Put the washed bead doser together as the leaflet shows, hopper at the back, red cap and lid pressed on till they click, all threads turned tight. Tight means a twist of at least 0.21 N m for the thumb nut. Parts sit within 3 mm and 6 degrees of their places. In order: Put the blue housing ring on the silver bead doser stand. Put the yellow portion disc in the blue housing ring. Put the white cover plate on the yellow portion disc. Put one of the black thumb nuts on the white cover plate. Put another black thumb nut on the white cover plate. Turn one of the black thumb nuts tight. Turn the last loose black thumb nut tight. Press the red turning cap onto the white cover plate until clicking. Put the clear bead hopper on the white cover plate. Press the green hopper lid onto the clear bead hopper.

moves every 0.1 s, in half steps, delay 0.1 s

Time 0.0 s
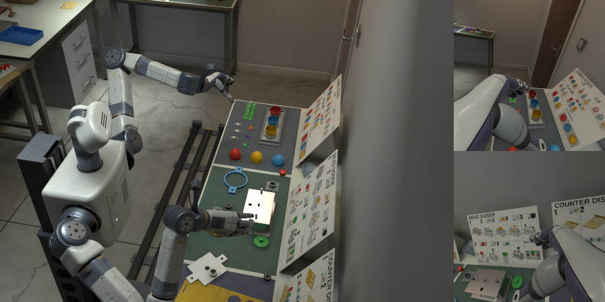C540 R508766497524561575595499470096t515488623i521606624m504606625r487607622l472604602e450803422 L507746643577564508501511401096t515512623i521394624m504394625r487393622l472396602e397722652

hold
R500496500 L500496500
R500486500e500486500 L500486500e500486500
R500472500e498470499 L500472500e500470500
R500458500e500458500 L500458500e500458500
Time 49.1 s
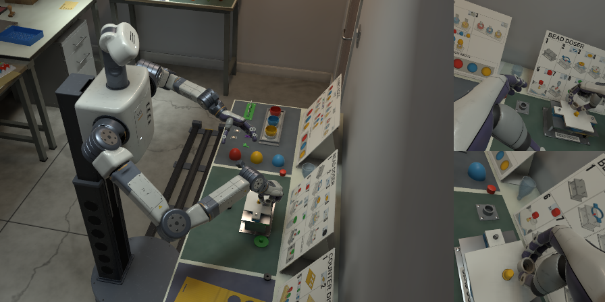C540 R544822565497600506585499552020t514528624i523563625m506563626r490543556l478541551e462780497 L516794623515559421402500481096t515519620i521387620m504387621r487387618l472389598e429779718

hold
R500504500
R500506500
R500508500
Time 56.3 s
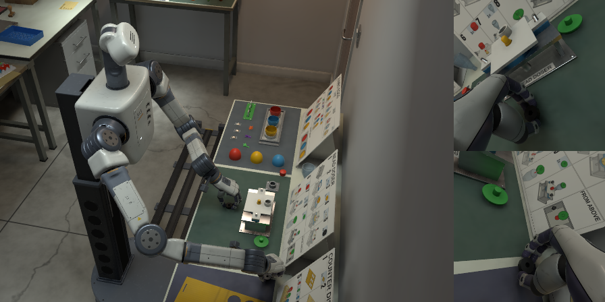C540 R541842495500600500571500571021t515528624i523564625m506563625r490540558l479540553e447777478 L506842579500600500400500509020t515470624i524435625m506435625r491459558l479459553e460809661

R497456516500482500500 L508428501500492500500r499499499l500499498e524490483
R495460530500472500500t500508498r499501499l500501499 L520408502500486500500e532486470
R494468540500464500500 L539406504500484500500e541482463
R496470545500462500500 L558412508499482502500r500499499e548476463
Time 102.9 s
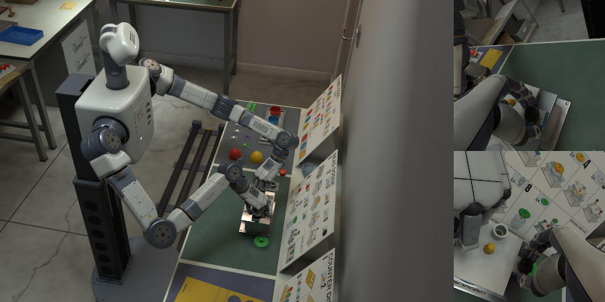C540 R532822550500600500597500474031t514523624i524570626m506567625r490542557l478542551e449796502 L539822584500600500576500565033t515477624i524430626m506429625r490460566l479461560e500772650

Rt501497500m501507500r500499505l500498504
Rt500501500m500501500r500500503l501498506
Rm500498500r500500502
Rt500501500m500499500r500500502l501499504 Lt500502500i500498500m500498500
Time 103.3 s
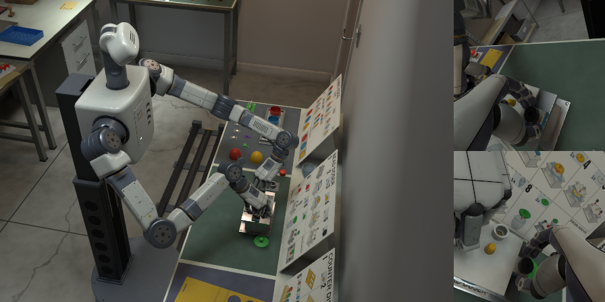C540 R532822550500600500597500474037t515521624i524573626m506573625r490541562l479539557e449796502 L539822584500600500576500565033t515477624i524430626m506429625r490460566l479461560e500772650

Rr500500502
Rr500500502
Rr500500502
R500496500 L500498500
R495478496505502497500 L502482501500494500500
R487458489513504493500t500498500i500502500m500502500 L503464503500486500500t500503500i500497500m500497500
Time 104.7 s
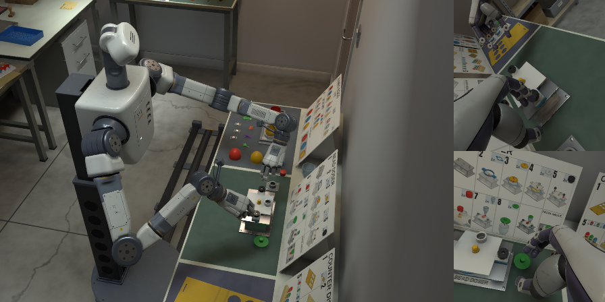C540 R515805537522589539591496459040t515519624i524575626m506575625r490541565l479539560e417798483 L547815598500600500539500592042t515481624i524425626m506425625r490460566l479461560e496773669

R448474458534510486500 L523510541500464500500
R446474458534512486500 L523510541500464500500
R448476460532512485500 L523512541500464500500
R448476460532510485500 L525514541500464500500e482502538
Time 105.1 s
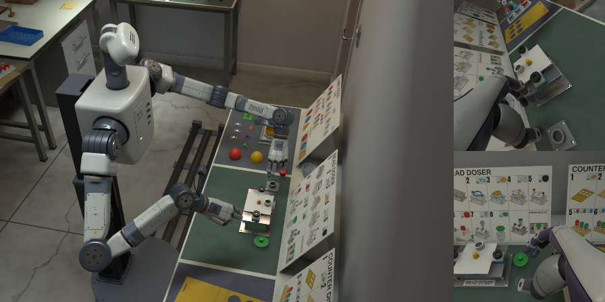C540 R506799530533577555588497452040t515519624i524575626m506575625r490541565l479539560e400794477 L551817605499600500517500599042t515481624i524425626m506425625r490460566l479461560e493775675

R454480467527508488500 L523516539500464500500e482500536
R463486471522508490500 L523516539501464498500
R480492483514506494500 L523518539501464498500
L523520539500464500500
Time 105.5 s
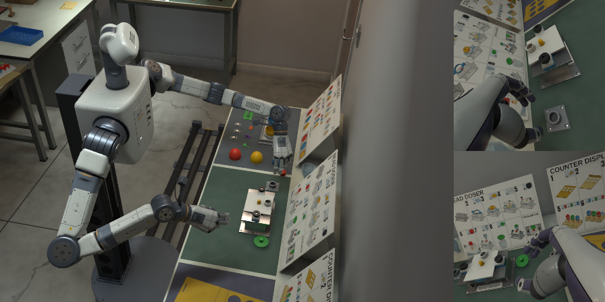C540 R497795523543561567584499446040t515519624i524575626m506575625r490541565l479539560e379788476 L556820613500600500490500599042t515481624i524425626m506425625r490460566l479461560e489775682

R500500500 L523520539500464500500
L523522539500464500500
R500502500 L522522536500464500500
L520526536500464500500
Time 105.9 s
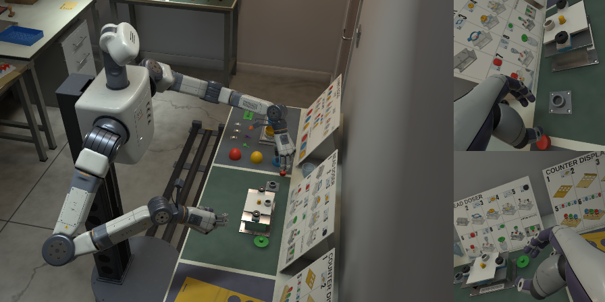C540 R496794522545559568584500445040t515519624i524575626m506575625r490541565l479539560e377787477 L561824622500600500464500593042t515481624i524425626m506425625r490460566l479461560e485777687

L519528531501464498500
L516534528501464498500
L512536523500466500500
L508536515500472500500
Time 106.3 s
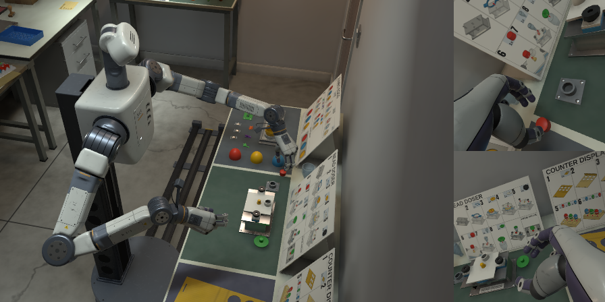C540 R496794522545559568584500445040t515519624i524575626m506575625r490541565l479539560e377787477 L565830629500600500440500580042t515481624i524425626m506425625r490460566l479461560e482779690

L504522508501484498500
L501510503
L502500501500498500500
L500500500
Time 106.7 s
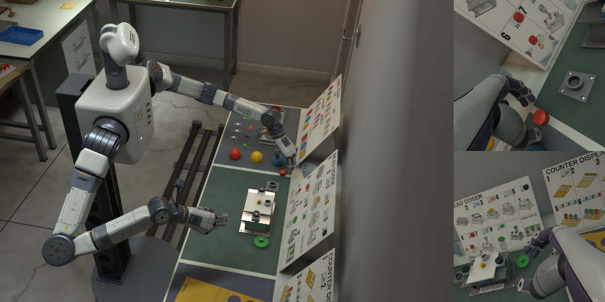C540 R496794522545559568584500445040t515519624i524575626m506575625r490541565l479539560e377787477 L566835631500600500430500572042t515481624i524425626m506425625r490460566l479461560e480781690

hold
hold
L500520500
L500538500
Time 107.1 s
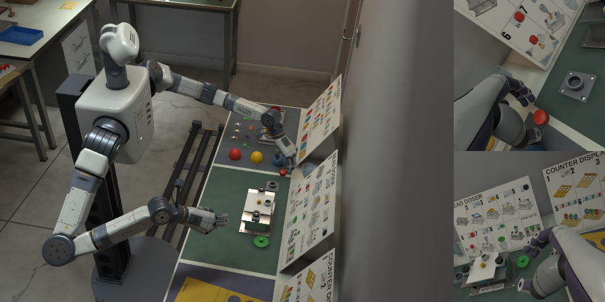C540 R496794522545559568584500445040t515519624i524575626m506575625r490541565l479539560e377787477 L566836631500600500430500571042t515481624i524425626m506425625r490460566l479461560e480781690

L499540497502502501500
L501530498
L500516500
hold
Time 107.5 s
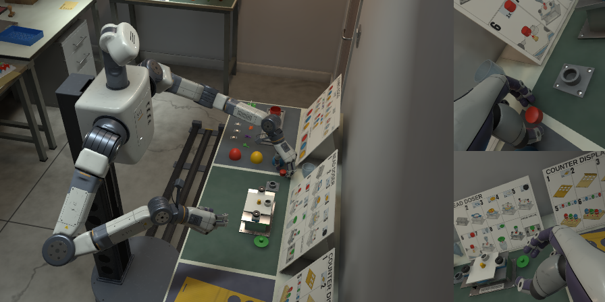C540 R496794522545559568584500445040t515519624i524575626m506575625r490541565l479539560e377787477 L566843631500600500430499572042t515481624i524425626m506425625r490460566l479461560e479783688

hold
Lt500494500i500506500m500505500
hold
Lt500494500i500506500m500505500
Lt500495500i500507500m500505500
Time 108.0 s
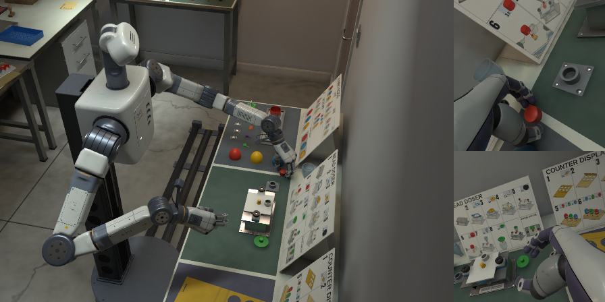C540 R496794522545559568584500445040t515519624i524575626m506575625r490541565l479539560e377787477 L566843631500600500430500572034t515477625i524429626m506428625r490460566l479461560e479783688

Lt500496500i500507500m500505500
Lt500496500i500507500m500505500
Lt500495500i500507500m500505500
Lt500500499i500501499m500505500
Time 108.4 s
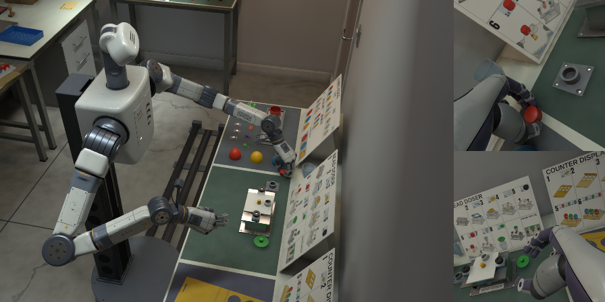C540 R496794522545559568584500445040t515519624i524575626m506575625r490541565l479539560e377787477 L566843631500600500430500572023t515473625i524436626m506434625r490460566l479461560e479783688

Lt500497499i499504499m500501500
Lt501488497i498507498m500503498r500500499l500500499
Lt502479495i498511497m500506497r500500497l501500497
Lt502481495
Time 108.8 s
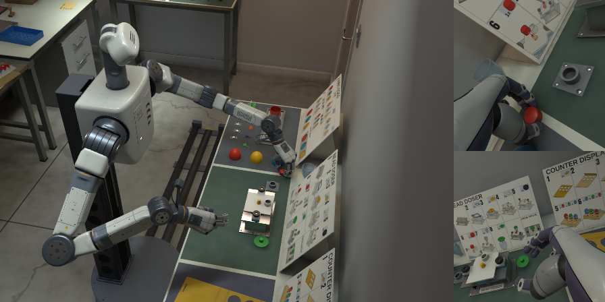C540 R496794522545559568584500445040t515519624i524575626m506575625r490541565l479539560e377787477 L566843631500600500430500572021t515473624i524438626m506436625r490460566l479461559e479783688

Lr500500497l501499497
Lm499507497r500500497l501500497
hold
Li498511496r500500497l500500498
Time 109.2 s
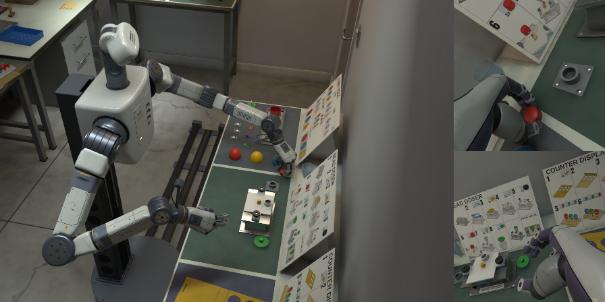C540 R496794522545559568584500445040t515519624i524575626m506575625r490541565l479539560e377787477 L566843631500600500430500572019t515472624i524438626m506436625r490460562l479461555e479783688

hold
Lr500499497l500499498
hold
hold
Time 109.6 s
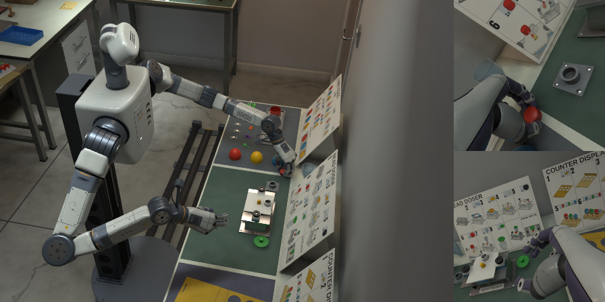C540 R496794522545559568584500445040t515519624i524575626m506575625r490541565l479539560e377787477 L566843631500600500430500572019t515472624i524438626m506436625r490460559l479460553e479783688

L501500498t502481494r500499498l500499499
Lm500507497
Li498512496l500499499
Lt502481494m500508497r500499499l500499499
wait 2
L497474495500504500500
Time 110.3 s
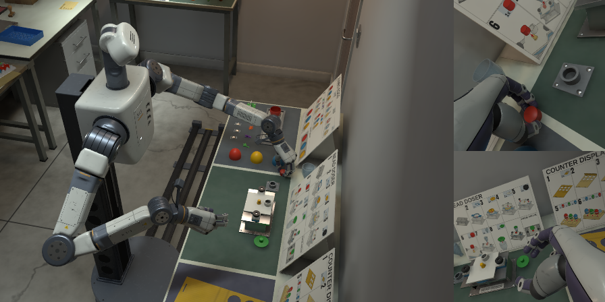C540 R496794522545559568584500445040t515519624i524575626m506575625r490541565l479539560e377787477 L566843631500600500430500572019t515471624i524438626m506436625r490458556l478458551e479783688

L493450487500508500500
L484436465500518500500
L472438443500528500500
L465440426500532500500
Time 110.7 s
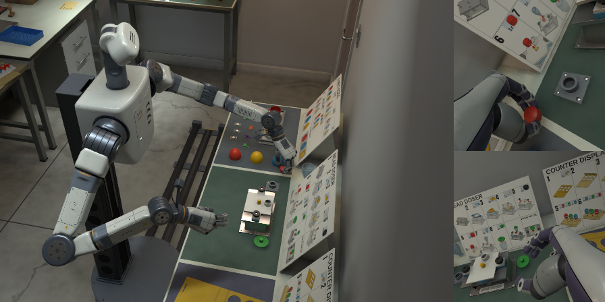C540 R496794522545559568584500445040t515519624i524575626m506575625r490541565l479539560e377787477 L563833626500600500438500578019t515471624i524438626m506436625r490458556l478458551e481780689

L460448420500532500500t502479493r499499500
L458454415500532500500t503478493i498513496m500509497e525488474
L458460413499532502500
L458462413499534502500
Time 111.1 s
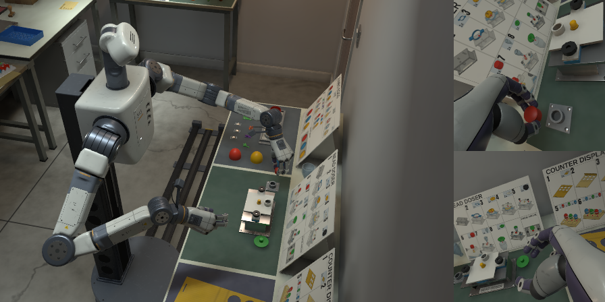C540 R496794522545559568584500445040t515519624i524575626m506575625r490541565l479539560e377787477 L556823611501600501455500589019t515471624i525438626m506436625r490457556l478458551e485779685

L456466413499532502500
L457468411500532500500
L455472410500532500500
L457476411498532499500
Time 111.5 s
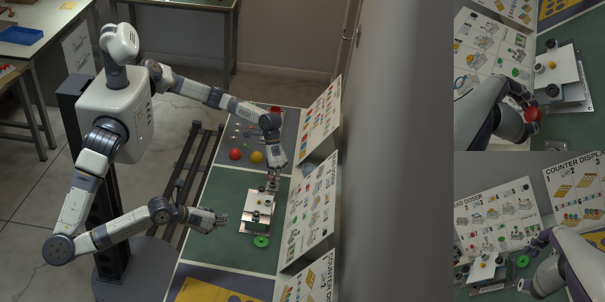C540 R496794522545559568584500445040t515519624i524575626m506575625r490541565l479539560e377787477 L547816592500600501478499597019t515471624i525438626m506436625r490457556l478458551e490778676

L458484413499532502500
L462494421499528502500
L467504433500524500500
L478516455500518500500
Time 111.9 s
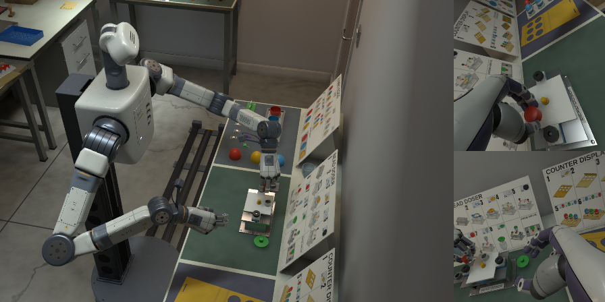C540 R496794522545559568584500445040t515519624i524575626m506575625r490541565l479539560e377787477 L539812574500600500500500600019t515471624i525438626m506436625r490457556l478458551e495777663

L487522475498512499500
L495522490
L499514497
L500506500500500500500
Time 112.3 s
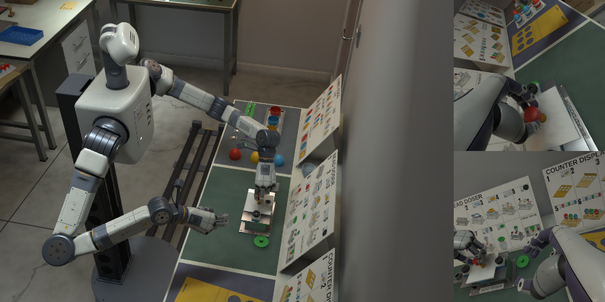C540 R496794522545559568584500445040t515519624i524575626m506575625r490541565l479539560e377787477 L535816567500600500510500600019t515471624i525438626m506436625r490457556l478458551e495779657

hold
hold
hold
L500502500
L501504503496500499500
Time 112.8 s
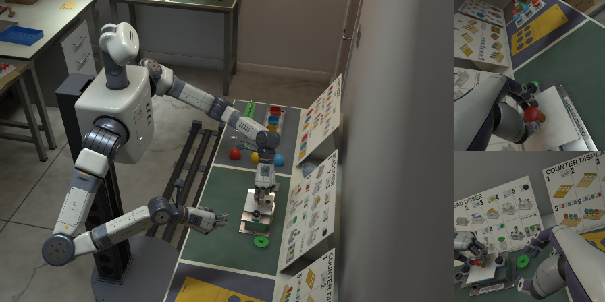C540 R496794522545559568584500445040t515519624i524575626m506575625r490541565l479539560e377787477 L535817567500600500510500600019t515471624i525438626m506436625r490457556l478458551e495779657

L501508503
L499508502496500499500t504479493i496514495m500509496
L500510500
L500510500
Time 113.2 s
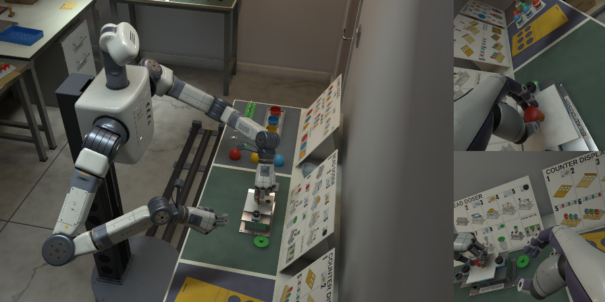C540 R496794522545559568584500445040t515519624i524575626m506575625r490541565l479539560e377787477 L536818567501600498510502599019t515471624i525438626m506436625r490457556l478458551e494780658

L500510500
L500510500
L502510501
L502510501t502477493
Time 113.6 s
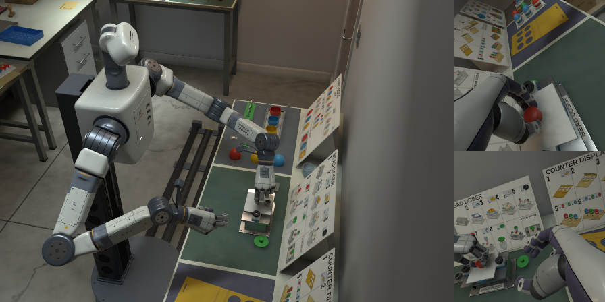C540 R496794522545559568584500445040t515519624i524575626m506575625r490541565l479539560e377787477 L535820567501600497510503599019t516472624i523438626m506437625r490457556l478458551e493781658

L500508500t502477492
hold
hold
L500508500t502475491i498516494m500510496
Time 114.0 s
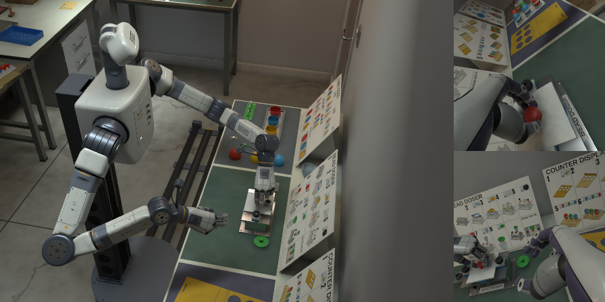C540 R496794522545559568584500445040t515519624i524575626m506575625r490541565l479539560e377787477 L535821567501600497510503599019t516471624i523438626m506437625r490457556l478458551e493782658

L500512500t502473491i498517494m500511496
L499514502t502473490
L499518502
hold
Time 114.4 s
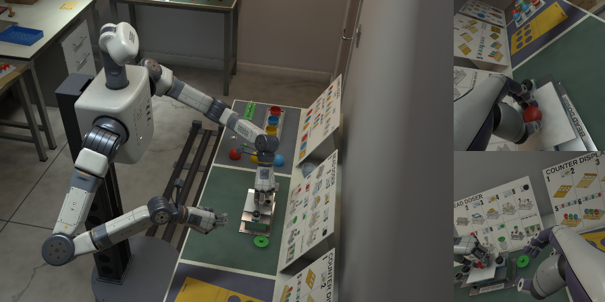C540 R496794522545559568584500445040t515519624i524575626m506575625r490541565l479539560e377787477 L535822567501600497510503599018t515471624i525439626m507437625r490457556l478458551e493782658

L499518502
L500512500
L500506500
L500498500
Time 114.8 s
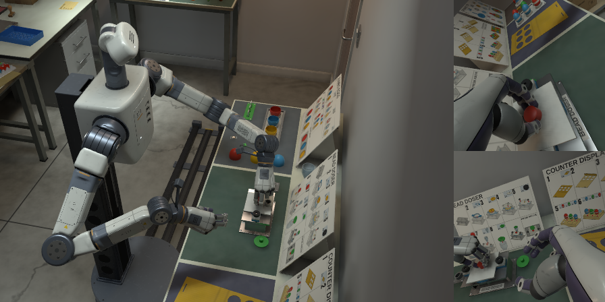C540 R496794522545559568584500445040t515519624i524575626m506575625r490541565l479539560e377787477 L536822567502600497510503599018t515471624i525438626m507437625r490457556l478458551e493782658

L499494502
L500494500
L500494500
hold
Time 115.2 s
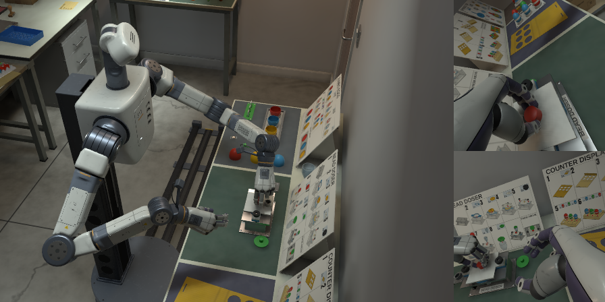C540 R496794522545559568584500445040t515519624i524575626m506575625r490541565l479539560e377787477 L535822567501600497510502600018t514471624i525438626m507436625r490457556l478458551e493782658

hold
L500500500t504473490m499512494
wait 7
Lt503481494i497512496m499509497
Lt501494499i499503499m500503499
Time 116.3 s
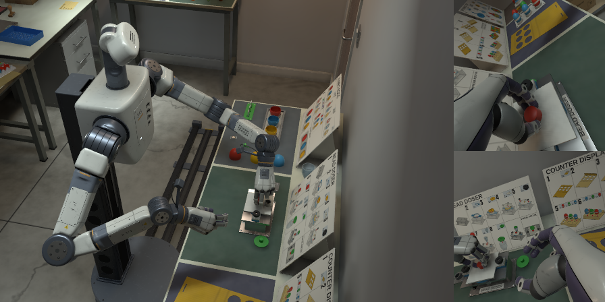C540 R496794522545559568584500445040t515519624i524575626m506575625r490541565l479539560e377787477 L535822567501600497510503599018t515471624i525438626m506436625r490457556l478458551e493782658

Lt500501500i500499500m500499500
Lt500503500i500497500m500497500
Lt500505500i500494500m500495500
Lt500509500i500488499m500490500r500502504l500501501
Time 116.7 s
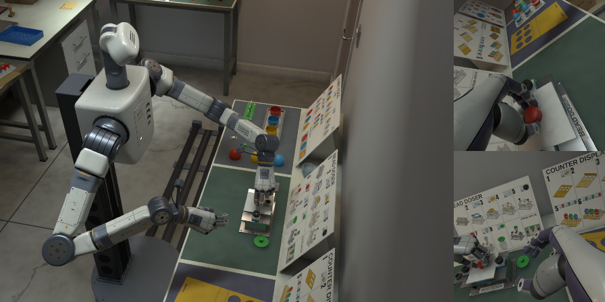C540 R496794522545559568584500445040t515519624i524575626m506575625r490541565l479539560e377787477 L535822567501600497510503599024t515474624i525436626m506434625r490457556l478458551e493782658

Lt500506500i499491499m500493500r500501503l501502505
Lt500502500i499495500m500497500r500502507l500502504
Li499500500l501501506
Lr500500504
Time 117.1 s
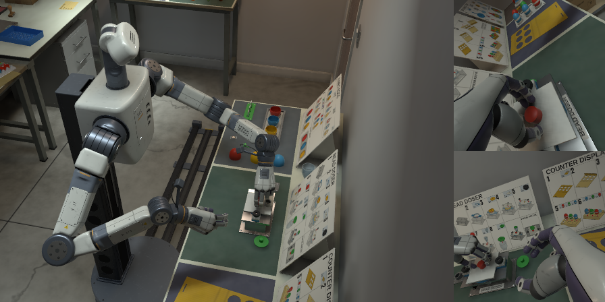C540 R496794522545559568584500445040t515519624i524575626m506575625r490541565l479539560e377787477 L535821567501600497510503599038t515480625i524426626m506427625r490460563l478460556e493782658

L500496500500498500500r500500502l501500504
L505480506500492500500r500500502l500500502
L509464511497484501500t500507500i500494500m500493500
L517468520496474501500t500517500i500483500m500483500
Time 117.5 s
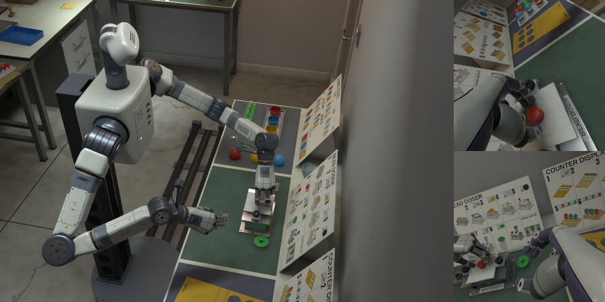C540 R496794522545559568584500445040t515519624i524575626m506575625r490541565l479539560e377787477 L536818568501600497504503600039t515480625i524426625m506426625r490460565l478461559e493781659

L525480527496466501500m500484500
L526490529496462501500
L528494530494462500500
L528496532492462499500
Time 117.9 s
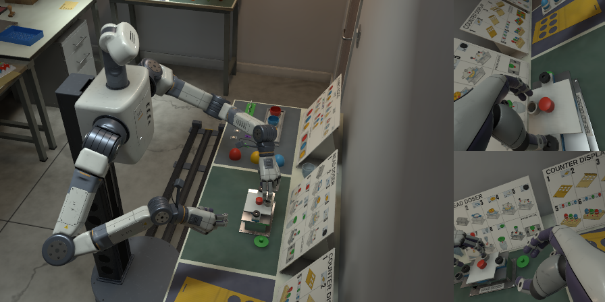C540 R496794522545559568584500445040t515519624i524575626m506575625r490541565l479539560e377787477 L542815574502600493478507597071t515496625i524410625m506410625r490460566l478461559e491782666

L526494531490462497500
L526494531490462497500
L526496531489464494500
L526498529489464494500
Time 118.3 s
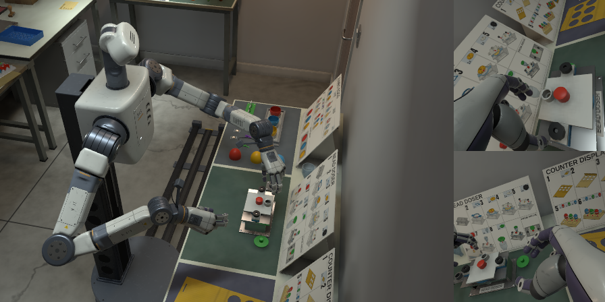C540 R496794522545559568584500445040t515519624i524575626m506575625r490541565l479539560e377787477 L547813580507599487452515587071t515496625i524410625m506410625r490460566l478461559e486785673

L526500531489464494500
L526498529487464496500
L524498531485464495500
L524500531483466493500
